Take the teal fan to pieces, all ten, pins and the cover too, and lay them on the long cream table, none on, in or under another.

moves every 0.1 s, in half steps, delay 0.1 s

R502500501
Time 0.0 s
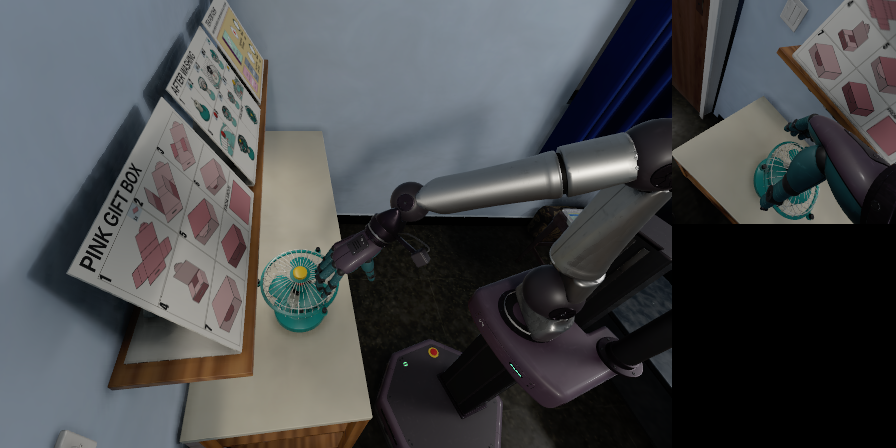C547 R519654351500600500407500463096t515488623i521606624m504606625r487607622l472604602e617558346

B500497500
B499490500
B497480500
B495469500
B494460500
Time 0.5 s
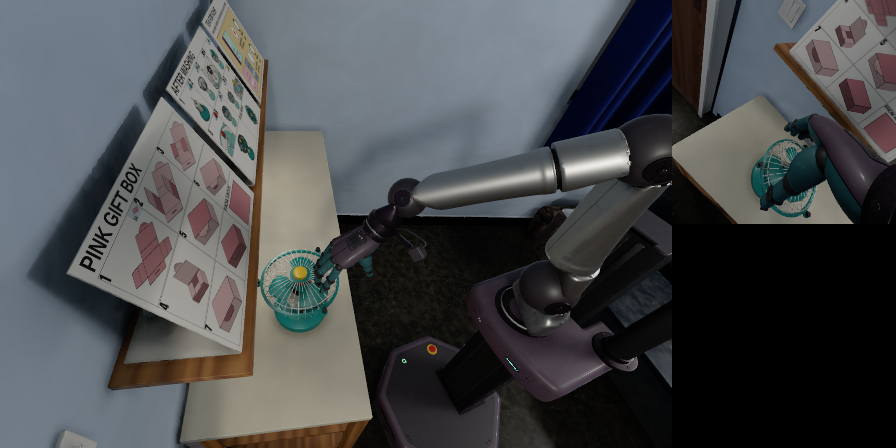C547 R518654356500600500407500463096t515488623i521606624m504606625r487607622l472604602e616558350

B493452500
B493445500
R502498501 B492438500
B491434499
B490432499
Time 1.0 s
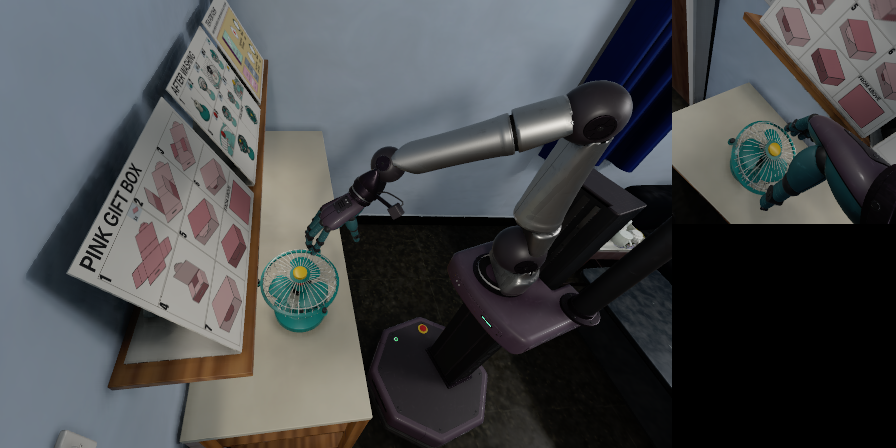C547 R511654383500600500407500463096t515488623i521606624m504606625r487607622l472604602e610558376

B491431500
B491430500
B491432500
B491436499
B492441500
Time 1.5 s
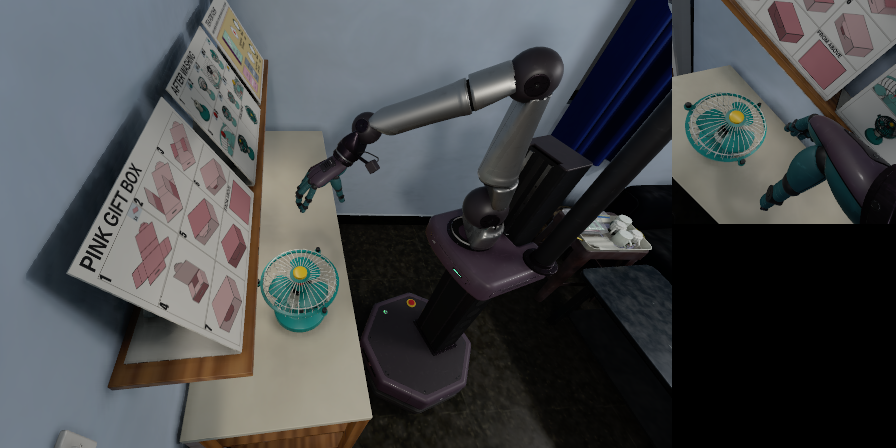C547 R502654420500600500407500463096t515488623i521606624m504606625r487607622l472604602e601558411

B493447500
B494454500
B495463499
B496473500
B497483500
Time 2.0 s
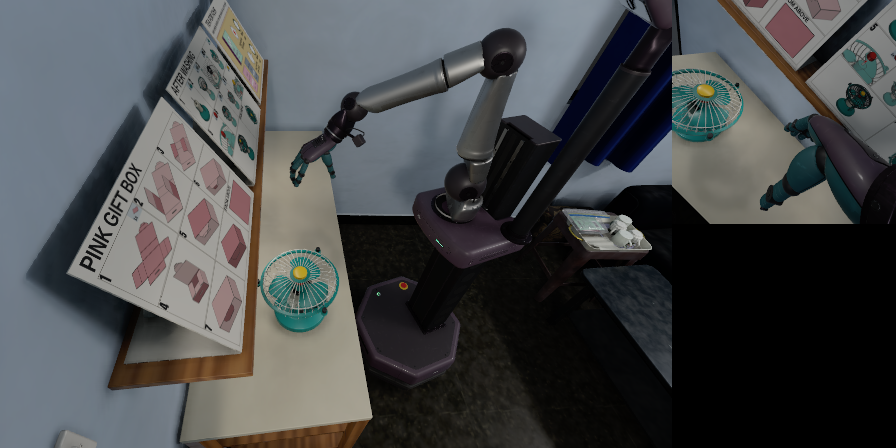C547 R496654444500600500407500463096t515488623i521606624m504606625r487607622l472604602e594558437

hold
hold
hold
hold
hold
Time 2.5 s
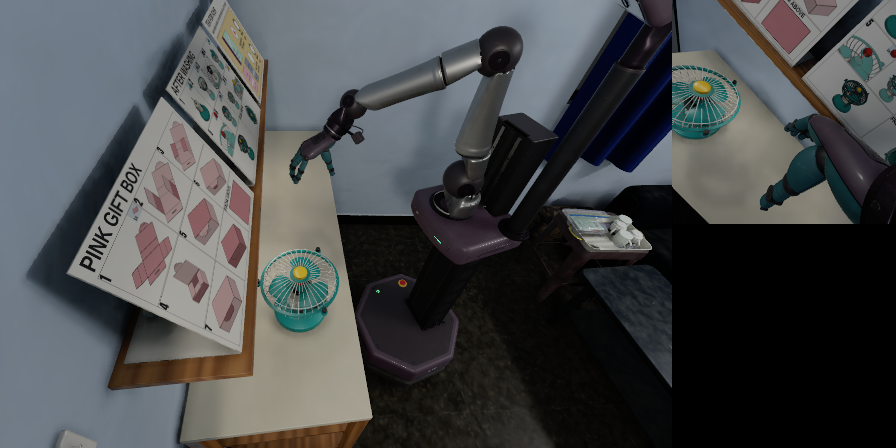C547 R496654446500600500407500463096t515488623i521606624m504606625r487607622l472604602e594558441

hold
hold
Re494492501
R503500500e490486503
Re486478502
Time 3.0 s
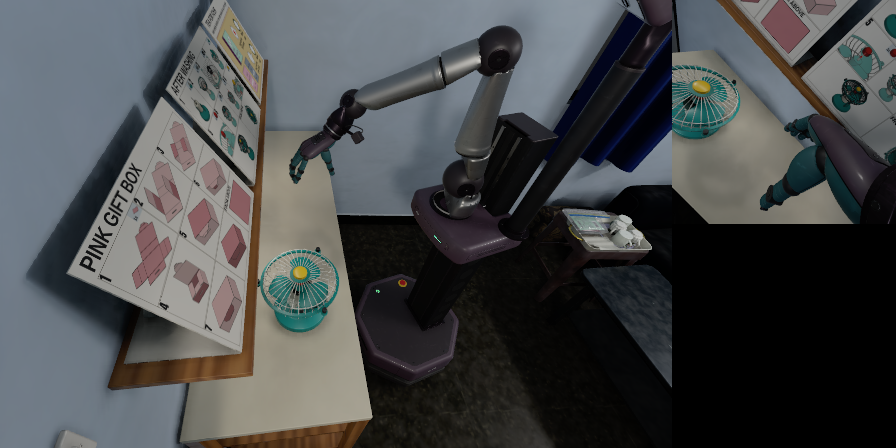C547 R496654446500600500407500463096t515488623i521606624m504606625r487607622l472604602e593557441

R502502501e482476504
Re479470504
Re475466506
Re471462508
R502500501e470458509
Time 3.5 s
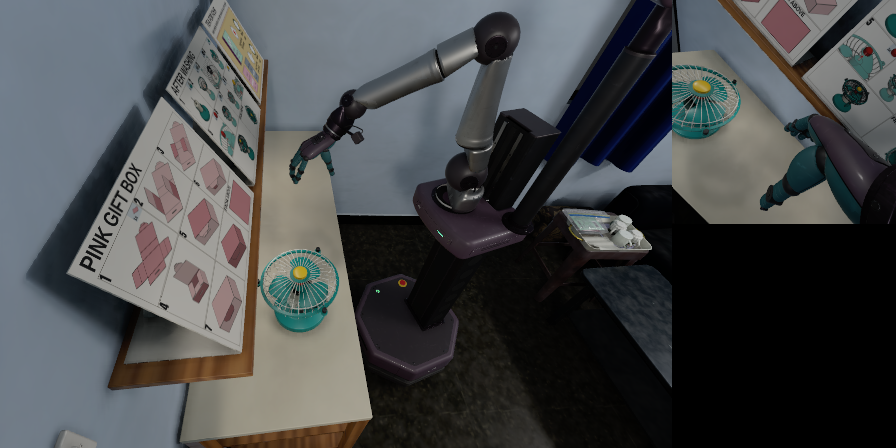C547 R495654446500600500407500463096t515488623i521606624m504606625r487607622l472604602e590552442

Re466458511
Re466458514
Re466460514
Re466462517
Re466462517
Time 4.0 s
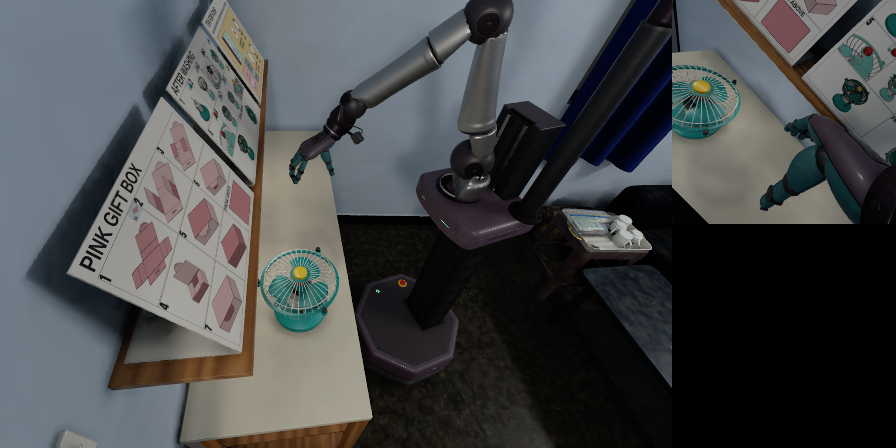C547 R495654446500600500407500463096t515488623i521606624m504606625r487607622l472604602e582543444

Re464462520
Re464462523
Re465464526
Re469470524
R503498500e474476520
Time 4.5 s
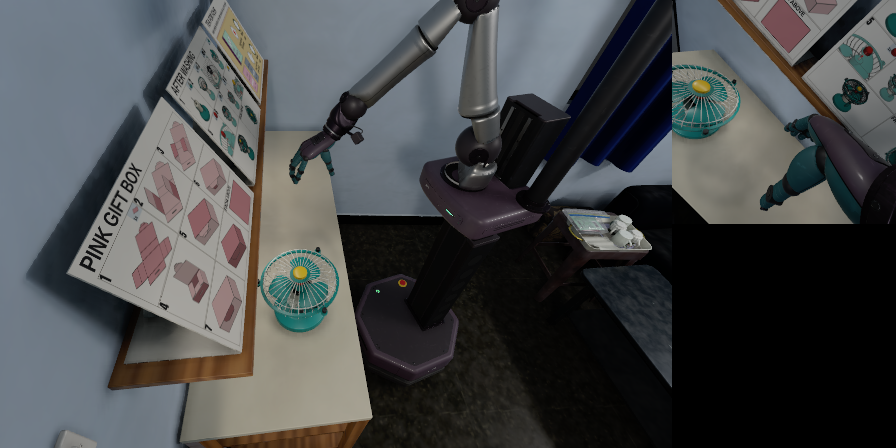C547 R495654446500600500407500463096t515488623i521606624m504606625r487607622l472604602e575534449

Re481480518
R503496500e486484514
Re490490510
hold
hold
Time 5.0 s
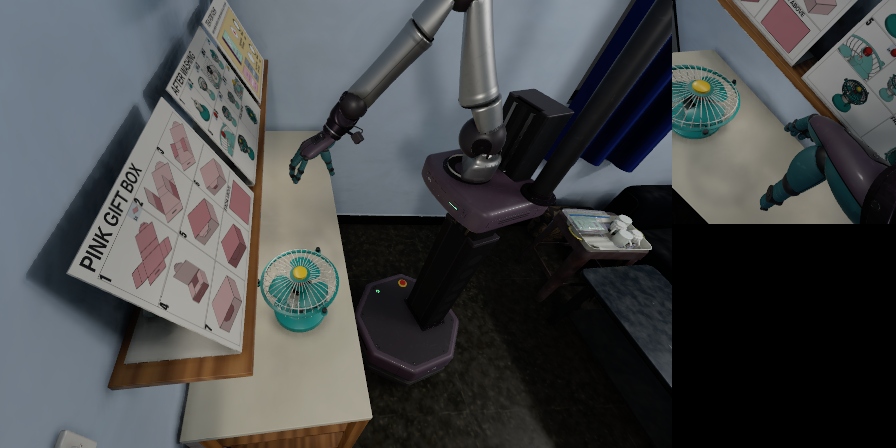C547 R495654446500600500407500463096t515488623i521606624m504606625r487607622l472604602e570530452

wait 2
Ri499500500m500491500r500498500
Ri497500500m500470494r500475500l501490505
Ri495500500m501447474r501445484l504460505
Ri495500500m502448453r502440459l507437484
Rm502468456r503460446l506447458
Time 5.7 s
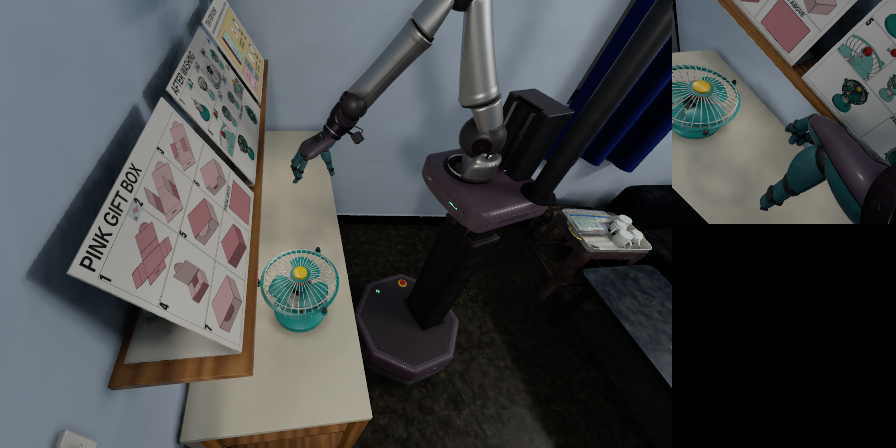C547 R495654446500600500407500463087t515488623i518605624m504575619r488580621l473591608e570530453

Rr501486460l503474456
Rr501498482l501496471
hold
hold
Rr500500499l500500498
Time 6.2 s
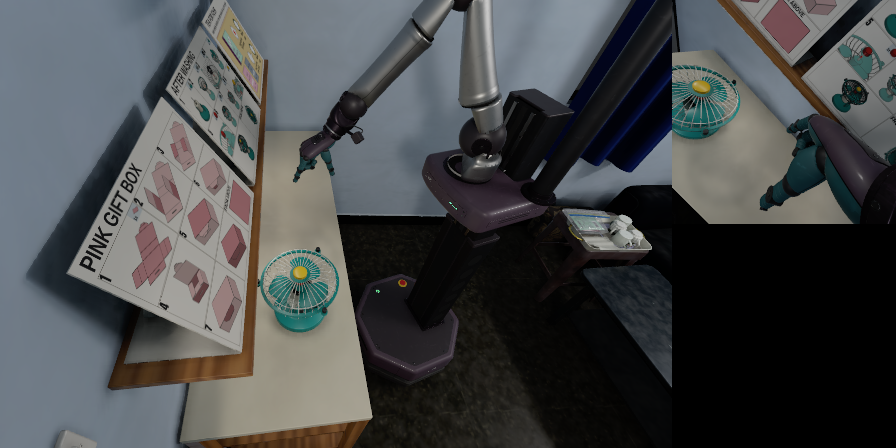C547 R495654446500600500407500463072t515488623i515605624m506543575r490540567l479539562e570530453

hold
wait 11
R508508493498502496500t500510502i500484502
R512518484497506490500t500512502i500483502
R520534472496510482500t500512501i500485501
R525546461497516475500t500511500i500489500
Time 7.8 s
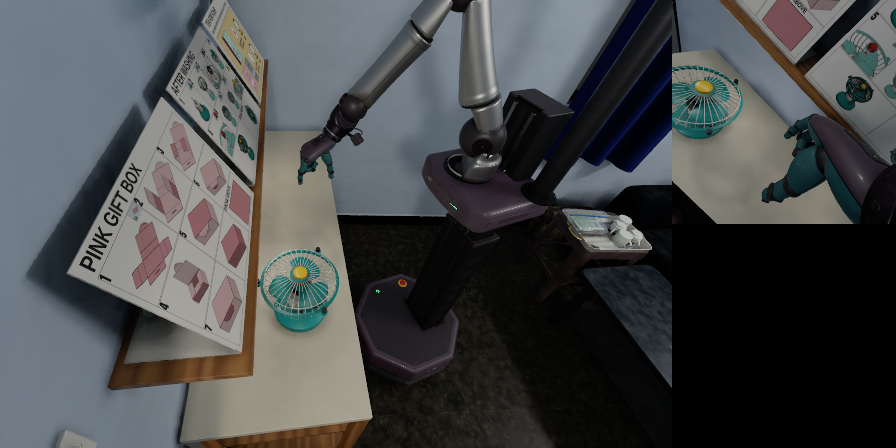C547 R497656445504600499406503465055t515497625i515590626m506543575r490540566l478539560e569530452

R532556456500522472500t500509500i500489500
R537562453502526468500t500510500i500489500
R538564451506530469500t500510500i500489500
R537564453511532470500t500509500i500495500
R533560458517534478500t500509500i500494500
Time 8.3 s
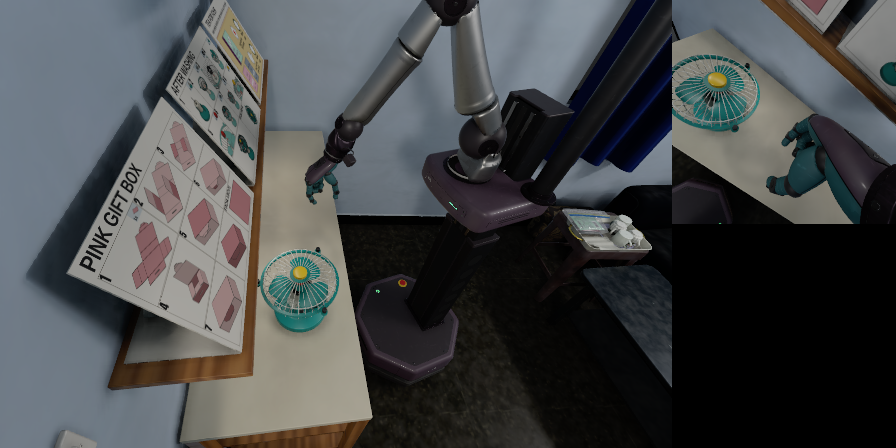C547 R505669435525597497405525482032t515512625i515575626m506543575r490540566l478539560e560534440

R527554463522536485500t500509500
R517544465525536494500t500502499i500494499m500500499
R507532462525536504500t501516496i502481495m500500497r500501498l501501498
R495518458523532516500t500505499i500495499m500500499r500501500l500501500
R485506455521528525500t501516497i502488497m500500498r500500498l500501498
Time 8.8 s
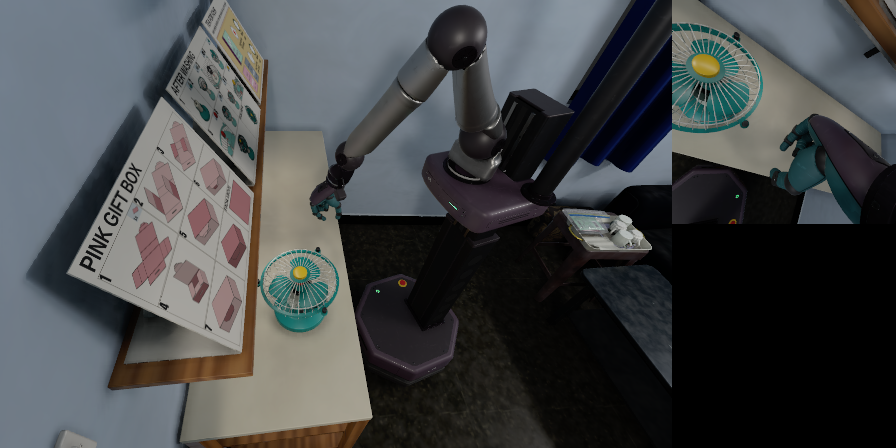C547 R509679427532594505406532513012t516525623i516561623m506543573r490540565l479539559e557544408

R477494449516522531500t499495502i498511503m500500502r500500501l500500501
R472484445511518534500
R475480445507512533500i498511502
R480478451503508528500r500500501
R484482462499504520500
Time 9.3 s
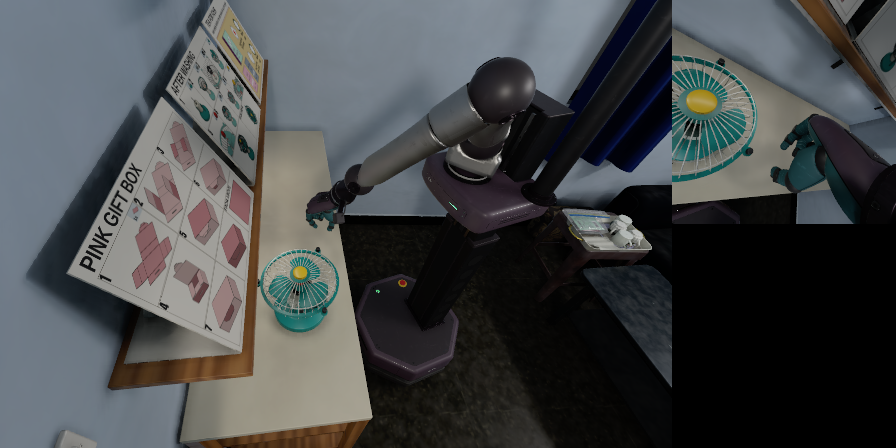C547 R503677415511599511405508529018t515524625i515570626m506543574r490541566l479539560e572554381

R490486474499504514500
R494494488
R498500496
hold
hold
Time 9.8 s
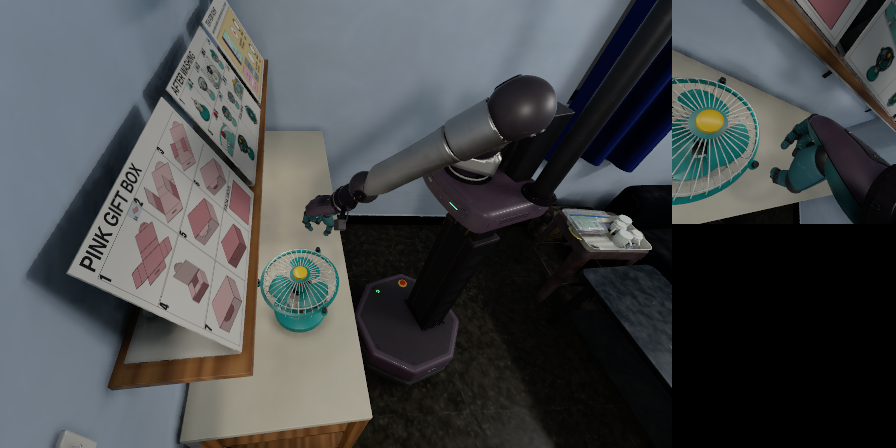C547 R501675410503599510405500531019t515523625i515570625m506543574r490540566l479539560e579557375

hold
hold
hold
R503498505
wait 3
R502512504
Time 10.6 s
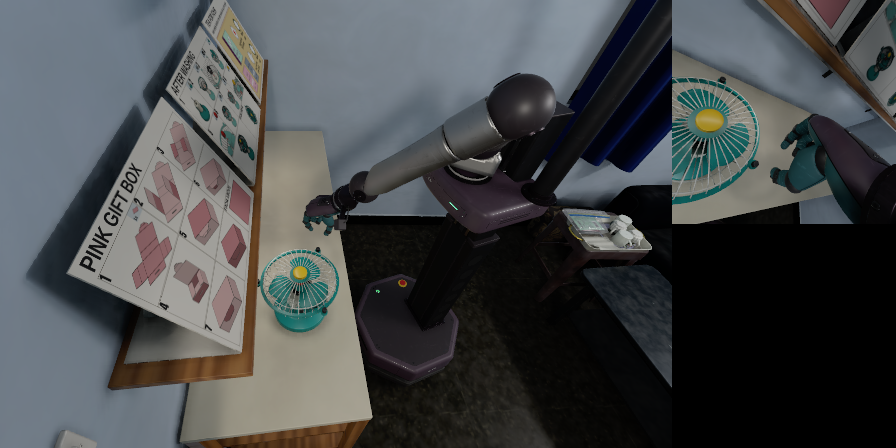C547 R501675410504599510405500531019t515523625i515570625m506543574r490540566l479539560e579557375

R502524504
R502542504
R502554504
R503558505499498502500e420500549
R503552505e428504545
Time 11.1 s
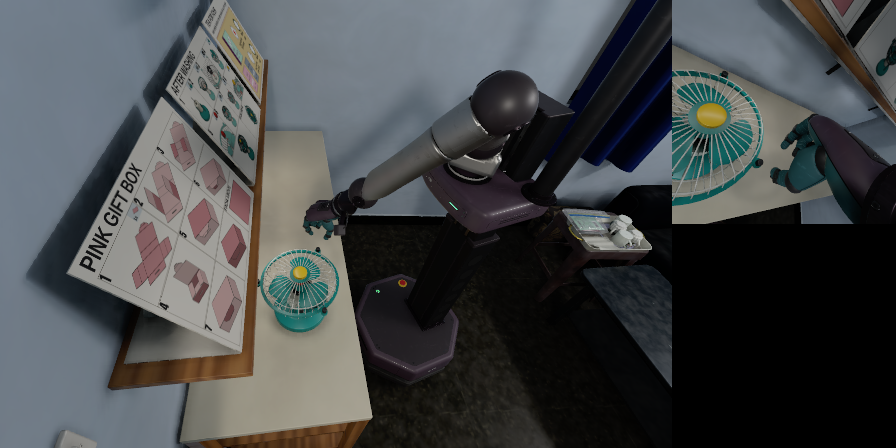C547 R501682411504599510405500531019t515523625i515570625m506543574r490540566l479539560e571557378

R503538502e446506533
R503528502
R503518502
hold
R500504503
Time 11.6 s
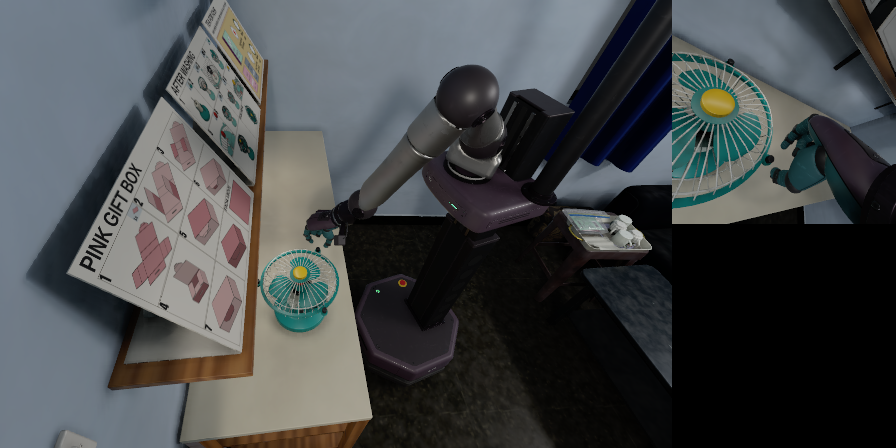C547 R501690411503599510405500531019t515523625i515570625m506543574r490540566l479539560e560559385

hold
hold
hold
R502508501
R500516500
R500524500
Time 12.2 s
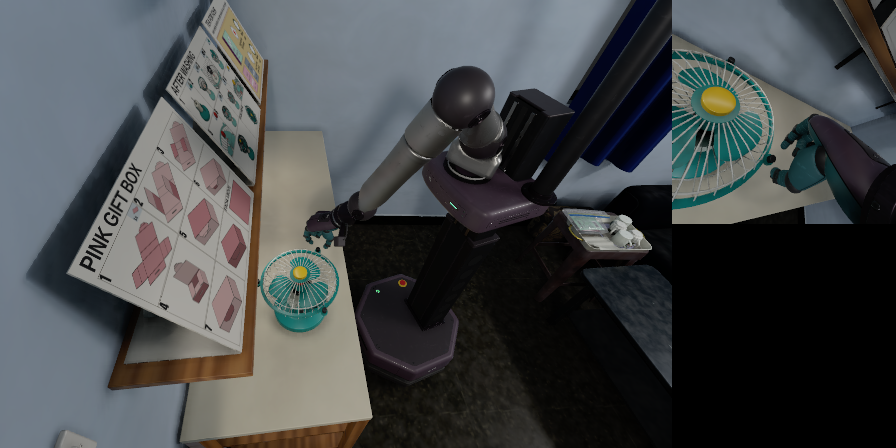C547 R501692411503599510405500531019t515523625i515570625m506543574r490540566l479539560e559559385

R500524500
R502520501
R500514500
hold
hold
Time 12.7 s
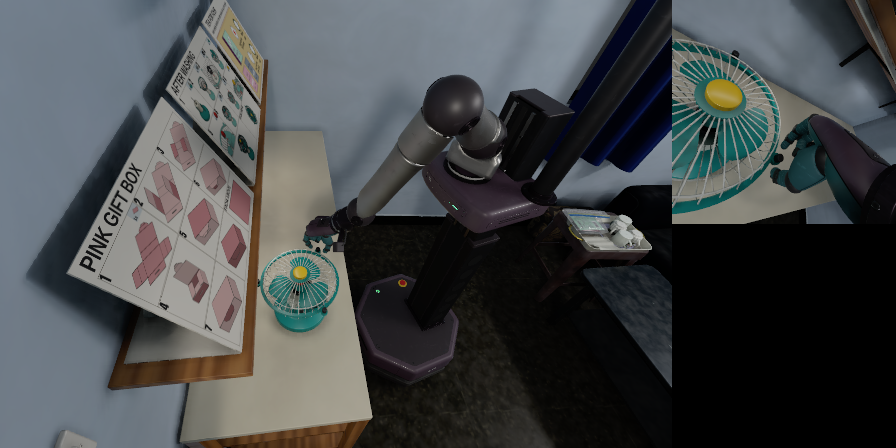C547 R501696410503599510405500531019t515523625i515570625m506543574r490540566l479539560e556563385

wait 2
Rt500507500i500495500
hold
Rt500507500i500495500
Rt500506500i500495500
Rt500505500i500495500
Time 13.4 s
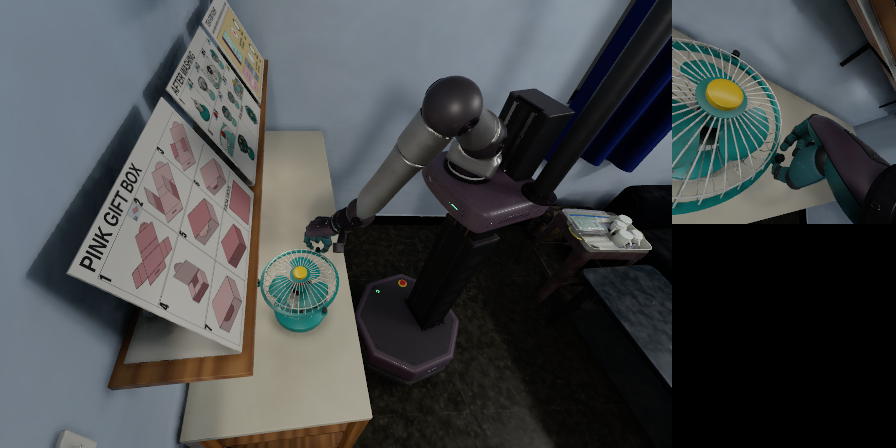C547 R501697410503599510405500531010t515529625i515566625m506543574r490540566l479539560e556563385

Rt500505500i500495500
Rt500505500i501494500
Rt500500499i501494500
Ri501494500
Rt501509497i501493497m500500499r500500499l500500499
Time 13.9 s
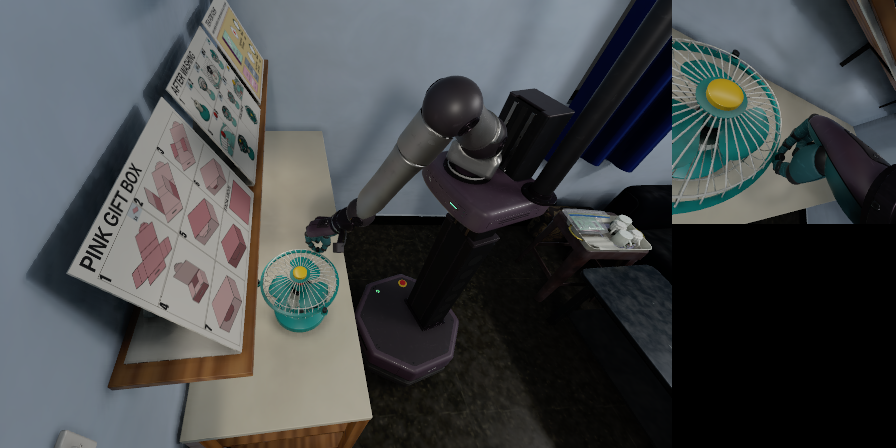C547 R501697410503599510405500531002t515534625i516559626m506543574r490540566l479539560e556563385

Rt502518495i502488495m500500497r500500497l500500497
Rt503525492i503483492l501500497
Rt502522492m500500497r500500497
Ri503481492m500500497r500500497l501501498
R502496504m500500497l501500498
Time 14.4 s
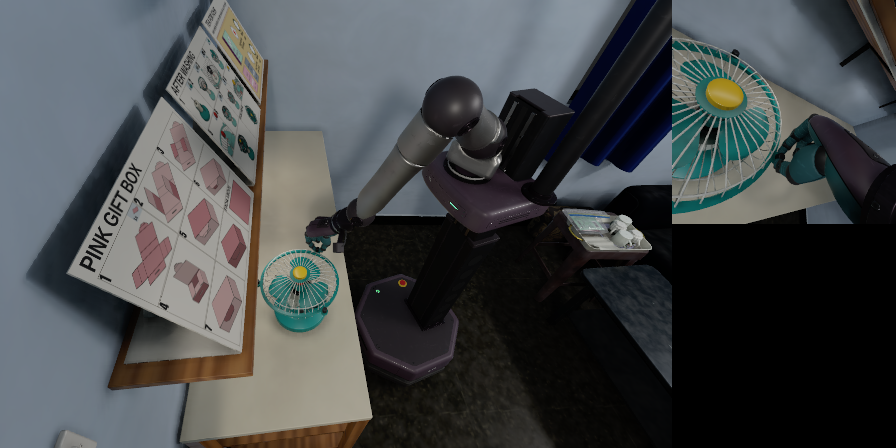C547 R501697410503599510405500531000t515537624i516558625m506544571r490540563l479539557e556563385

R502494507m500500497r500500497l500500498
R504488508m500500497r500500497l500500498
R504480508
R502474507m500500497r500501497l500501498
R500468503
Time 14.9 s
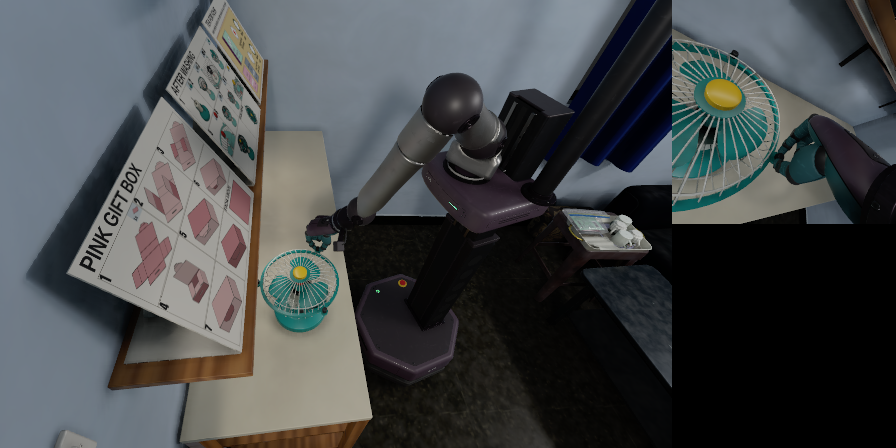C547 R501695411503599510405500531000t516536624i516558625m507544567r490540559l479540554e556562385

R499470502m500500497l500501498
R498476499
R498486499t503519493m500501498r499501499l500501499
R500490500
hold
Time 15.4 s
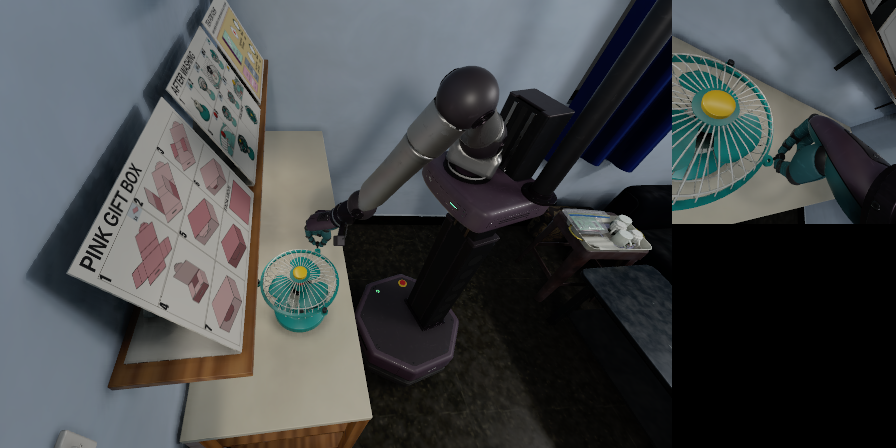C547 R501690410503599510405500531000t515537624i516558625m507544564r490542557l478541551e561559384

Rr500502499
hold
hold
R502486497501496498500t502516494i503484494
R506472489503492500500t502514495i502486495
R511462473506484499500t502513496i502488495
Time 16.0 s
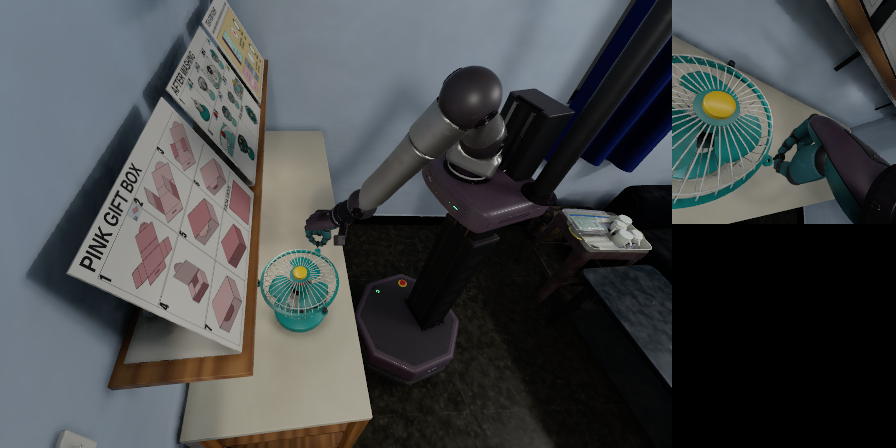C547 R501689410503599510404500530000t515536624i516558625m507545563r490543556l478542551e562559384

R518462461510476497500t502512496i502489496
R522466446512466497500t502511497
R526470439515460497500t502510497i502490497
R526476434517458498500
R528480433518456499500t501510497
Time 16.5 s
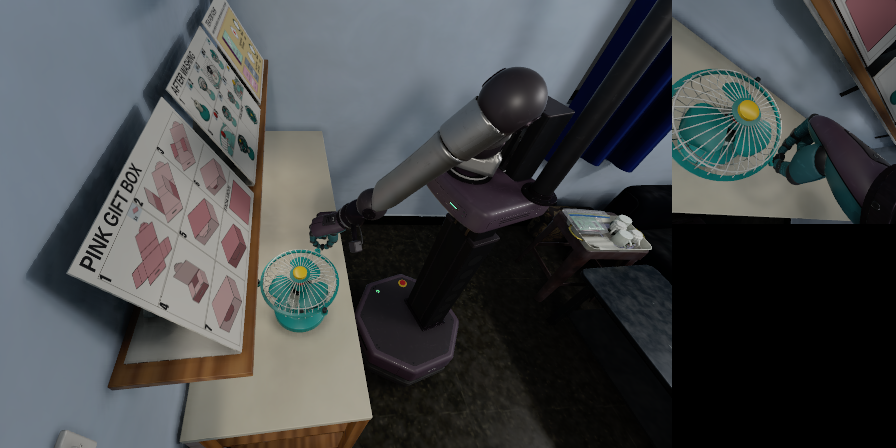C547 R505681400501598519400500508001t515536624i516559625m507545563r490543556l478542551e575556377

R528486433517456501500t501509497i501491497
R528488433516456502500
R526492434516456502500
R528496433515458504500
R529500434516458505500
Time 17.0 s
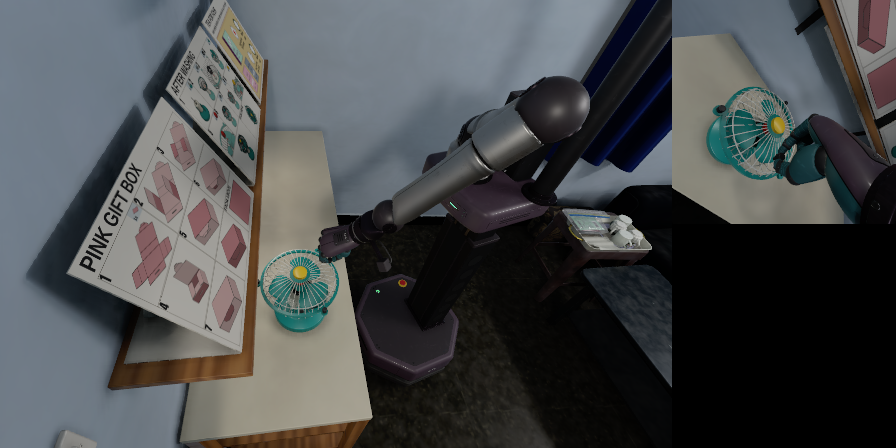C547 R511678385492595531403500475001t515536624i516559625m507545563r490543556l478542551e589556372

R531504432515456507500
R531508432515456507500
R529514434514456508500
R530522437513458510500
R531532435513456510500
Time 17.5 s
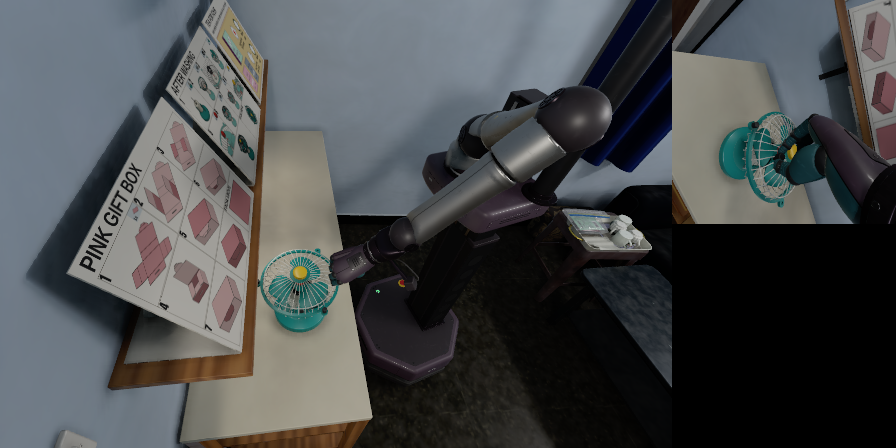C547 R516680370476590537417500445001t515536624i516559625m507545563r490543556l478542551e597558369

R531546435513456510500
R530560437511458511500
R529584441510460510500e490574461
R527604447507464511500e486594456
R521620458505470509500e483614454
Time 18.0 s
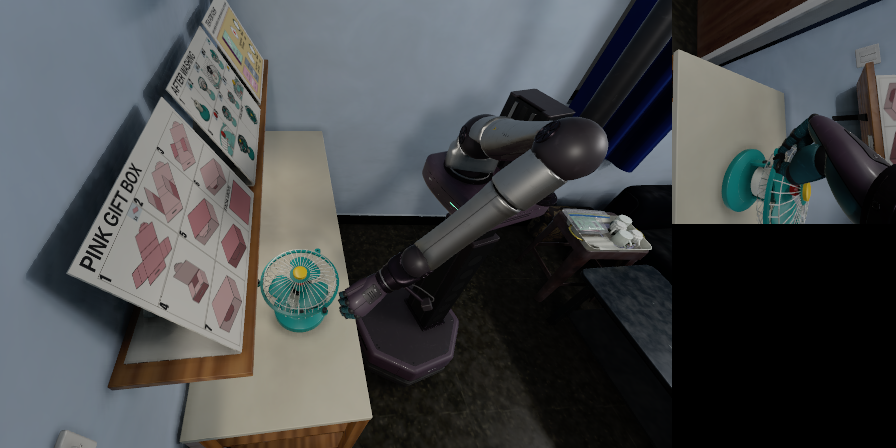C547 R522693356457584534438500421001t515536624i516559625m507545563r490543556l478542551e599567363

R518626468504476508500t502508498e485624458
R513628480502484504500
R509626489500490503500
R504612495499494502500
R504596498499496502500
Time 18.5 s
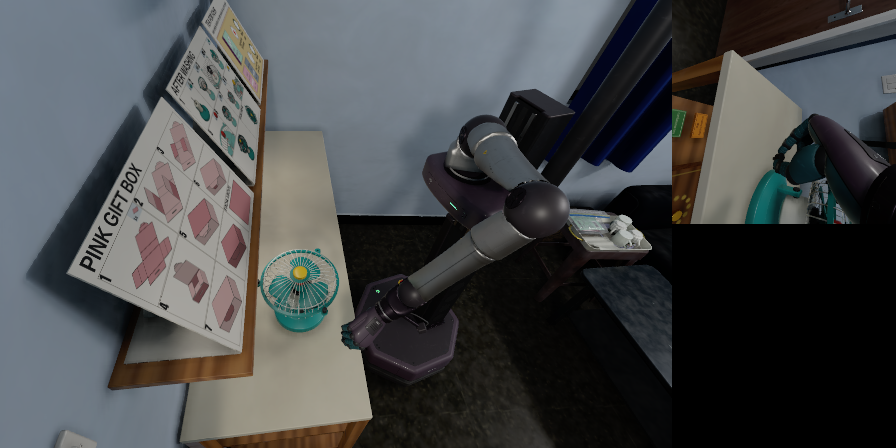C547 R524720349449580530450500413001t515536625i516559625m507545563r490543556l478542551e596593355

R503574500
R502558501
R506540499
R510530497
R515518494
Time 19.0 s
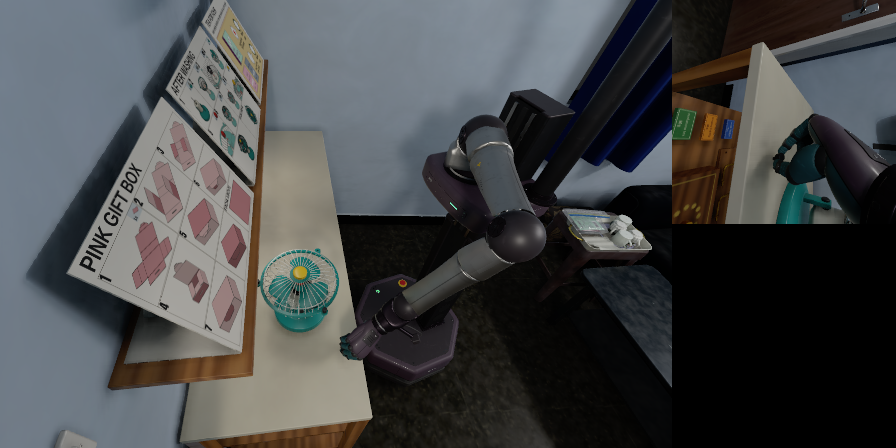C547 R525735349448580529451500413001t515536625i516559625m507545563r490543556l478542551e594609353

R517514495
R512510497
hold
hold
hold
R502498501t501505499i500496499
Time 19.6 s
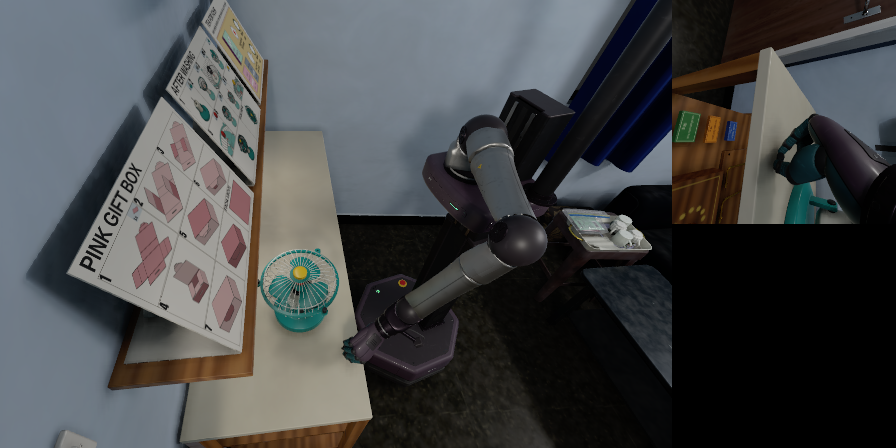C547 R527738348448580529451500413001t515535625i516558625m507545563r490543556l478542551e596612353

Rt501500500i501500500
Rt500498500i500502500
R502496501t500496500i499504500
R502484501t500489500i499511500m500500502r500499502l500499501
R500470503t500488500i499512500m500500504r500498505l500500503
R500456503t500492500i500508500m500499504r500499504l500499503
R499444504i500502500m500499507r500498506l501497504
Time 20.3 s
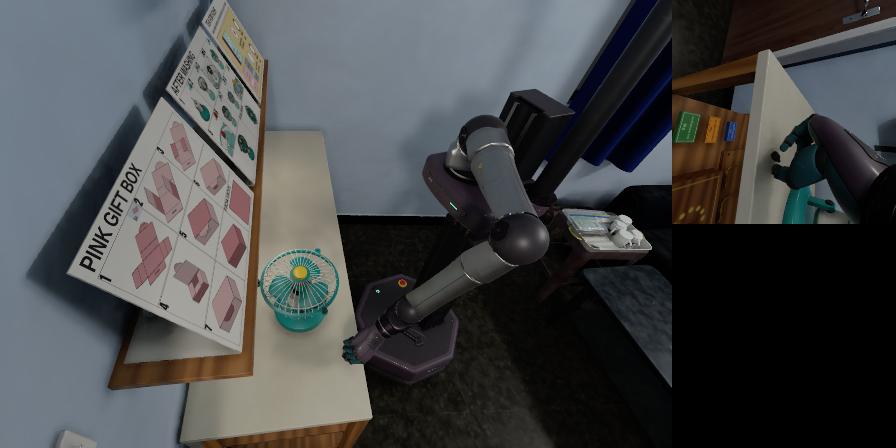C547 R527735347448580529451500413015t515526625i515568625m507545565r490542558l478541552e597610353

R498424503500502497500m500499507r500499505l501498505
R493406505498504496500l500500503
R487388510496508492500l500501503
R479380514493512489500m499500501r500500502l500500502
R470380519488516483500
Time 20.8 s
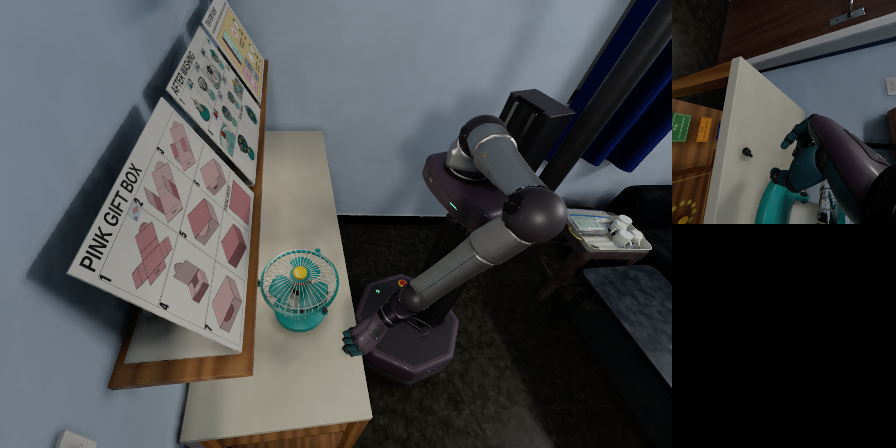C547 R527719348450582529450500414019t515523625i515570625m507543573r490541564l478540558e595593355

R463386521485520478500m500500501
R456400527481524475500
R455418528480526474500
R454438530477526474500
R455452528477526474500
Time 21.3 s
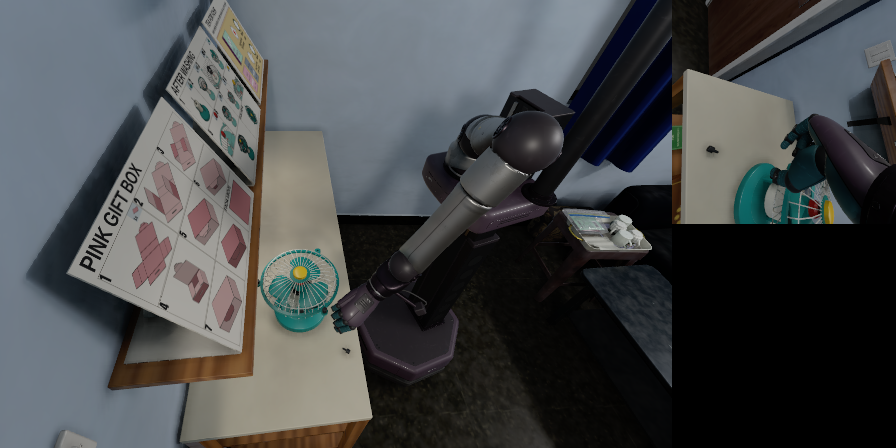C547 R519696352468591525437500422019t515523625i515570625m507543574r490541566l478539560e581565368

R455468528477524477500
R457480525478524480500
R466492524481520482500
R472498519483516486500
R482504514487512490500
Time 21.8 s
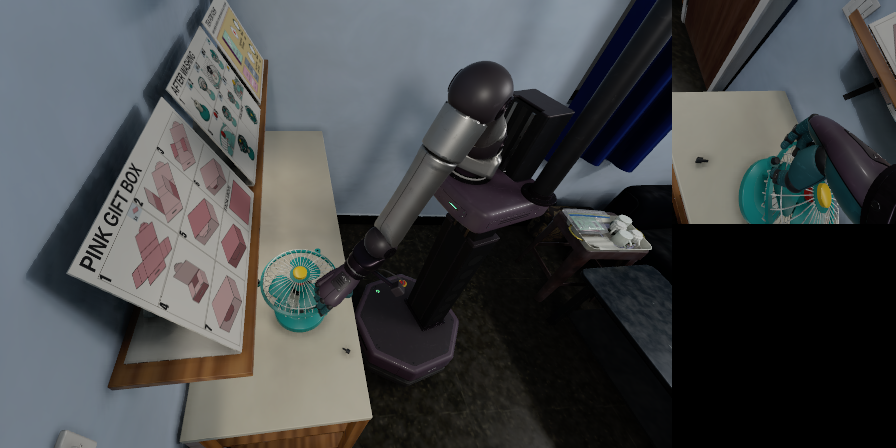C547 R510690357488598514424500435019t515523625i515570625m507543574r490541566l478539560e563556385

R487504510491508495500
R493506505495504496500
hold
R500502503
hold
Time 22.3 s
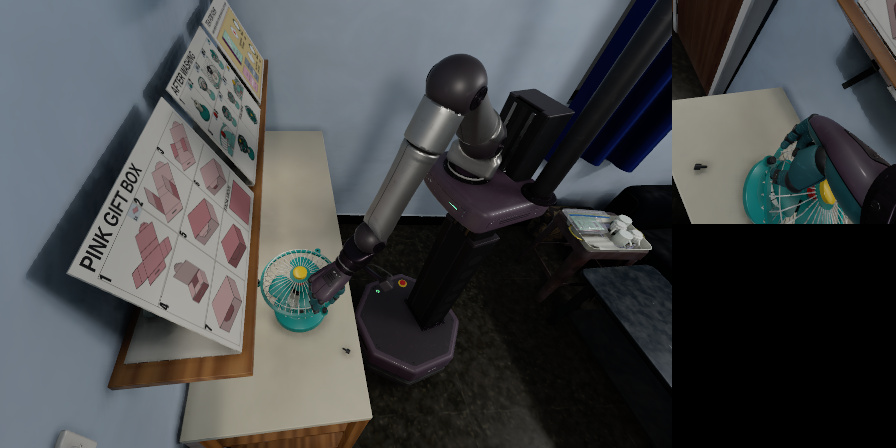C547 R507691358494599508420500440019t515523625i515570625m507543574r490541566l478539560e556557390

R502500504
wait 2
R500508503
R500516503
R502524504
R502524504
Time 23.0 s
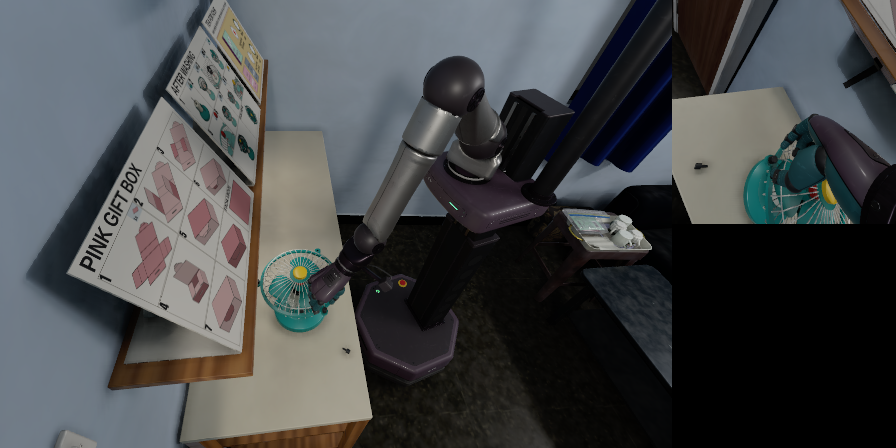C547 R507692358494599508420500440019t515523625i515570625m507543574r490541566l478539560e555558390

R502520504
R500514503
hold
hold
hold
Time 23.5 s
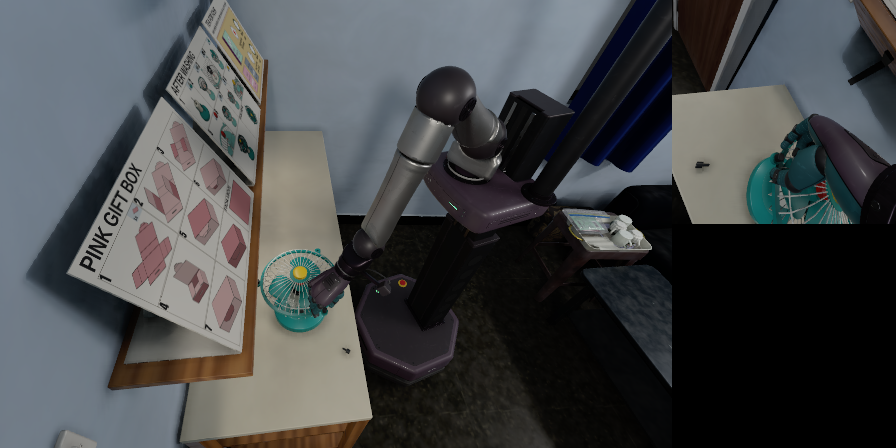C547 R507697358494599508420500440019t515523625i515570625m507543574r490541566l478539560e553561389

Rt501507500i500495500
hold
Rt500507500i500495500
Rt500506500i500494500
Rt499505500i500495500
Rt500505500i501494500
